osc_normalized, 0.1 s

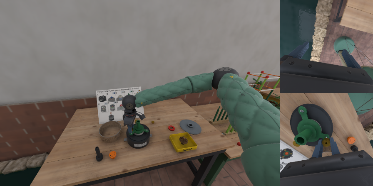R 632 -64 137, 0 0 -100, -90 45 0, 24. L 387 577 342, 0 0 -100, 0 -100 0, 110. Base. Camera 149 -16 641, 88 -19 -44, -21 -98 0

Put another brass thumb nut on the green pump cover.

[0.000, 0.000, 0.000, 0.000, 0.000, 0.000, 1.00, 0.000, 0.000, 0.000, 0.000, 0.000, 0.000, -1.00, 0.000, 0.000, 0.000]
